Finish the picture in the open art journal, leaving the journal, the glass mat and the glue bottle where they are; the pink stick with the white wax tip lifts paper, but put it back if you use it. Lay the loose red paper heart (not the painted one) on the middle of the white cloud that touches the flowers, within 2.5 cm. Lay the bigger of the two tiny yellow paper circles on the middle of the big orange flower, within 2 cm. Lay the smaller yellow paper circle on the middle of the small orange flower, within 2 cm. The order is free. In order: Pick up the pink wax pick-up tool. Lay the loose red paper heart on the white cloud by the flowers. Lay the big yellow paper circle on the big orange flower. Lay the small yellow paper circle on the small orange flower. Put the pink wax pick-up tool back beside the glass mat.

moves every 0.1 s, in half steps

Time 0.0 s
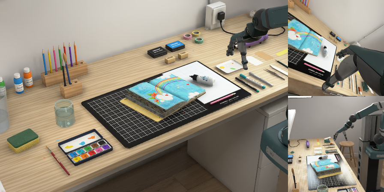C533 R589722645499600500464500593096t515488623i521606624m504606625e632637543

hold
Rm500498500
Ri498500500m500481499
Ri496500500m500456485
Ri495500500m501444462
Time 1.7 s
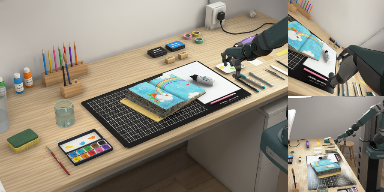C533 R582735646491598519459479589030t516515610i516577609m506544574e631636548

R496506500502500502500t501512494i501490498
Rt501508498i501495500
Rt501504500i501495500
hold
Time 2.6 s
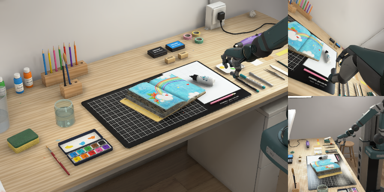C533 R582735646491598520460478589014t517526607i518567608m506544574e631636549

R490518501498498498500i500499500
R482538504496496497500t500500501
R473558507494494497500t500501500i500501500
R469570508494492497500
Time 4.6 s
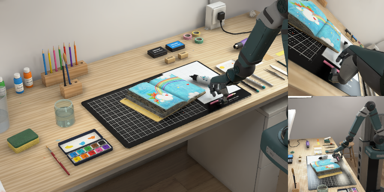C533 R573768647499600502452498588013t517527606i518567607m506544574e613641583

R500516500
R500512500498500498500
R500508500
hold
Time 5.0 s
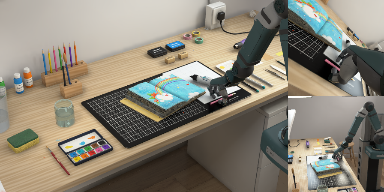C533 R573770647500600500452500588013t517527606i517566607m506544574e611642585

Ri499501501
hold
Rt500500501i499501502
hold
R500504498
R500502498t501505501i500496502
Rt501505500i501496501
Ri501495500
Ri500495500
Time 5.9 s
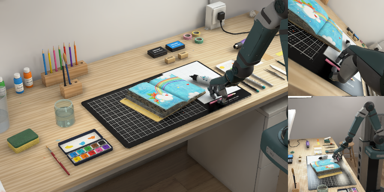C533 R573770647500600500452500588008t518531607i518563608m506544574e612642585

R502502500t500501500i500495500
Rt500502500
Rt500503500i501496500
Rt500503500i501496501
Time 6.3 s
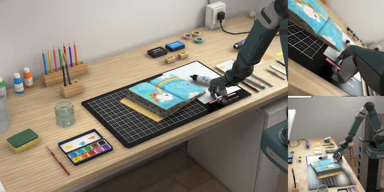C533 R573770647500600500452500588003t518533606i518559607m506544574e612642585

Rt500503500i500496501
Rt500503500i500496501
Rt500503500i500495500
Rt501503497i501495497m500500499
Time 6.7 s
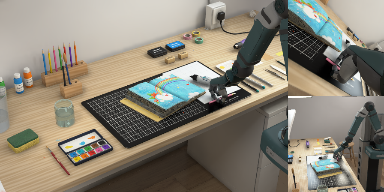C533 R573770647500600500452500588000t518536607i519555608m506544574e612642585

R502504498t501509494i502491494m500500497
Rt502514490i503487490
Rt501513492m500500497
Rt501514493i502486491m500500497
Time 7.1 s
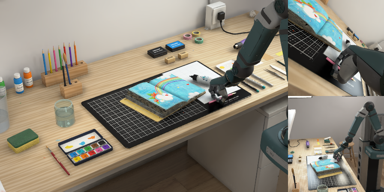C533 R573770647500600500452500588000t518537605i519554607m506544571e612642585

Rm500500497
R500494500m500500497
R498486500500500500500i502486491m500500497
R493470507503506508500
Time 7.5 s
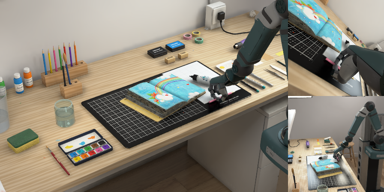C533 R573768647499600500453500588000t518538605i520554608m506544567e612641584

R484456514504514516500i502485490m500500497
R470446522503518522500
R457442527503520526500
R447446531503518528500m500501498
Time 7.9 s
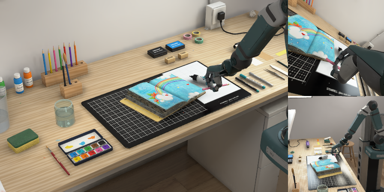C533 R565757653483598504466491593000t518537606i519554608m506544565e615639578

R439452532504516530500
R437460532504516530500
R438464534502516530500
R438470534502514532500
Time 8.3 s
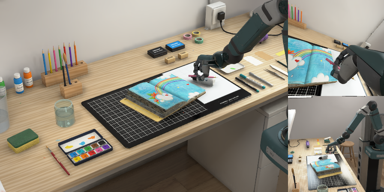C533 R551748660463592508479483596000t517537606i519554608m506545563e613640579

R440476534502514532500
R441480531500514532500
R443484531498514532500
R446490533498514534500
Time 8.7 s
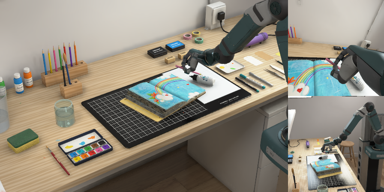C533 R538744667443581512494481598000t517537606i519554608m506545563e608642584

R450494532498512534500
R457500529498512534500
R467504526498512534500
R479508523498512532500
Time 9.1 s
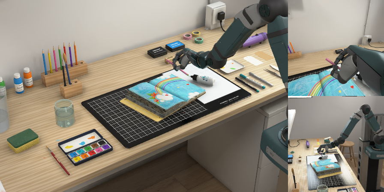C533 R530743673428567517506482598000t517537606i519554608m506545563e601647591

R490512517497512529500
R499510510497510523500
R503508506498506514500
R504506503499504508500
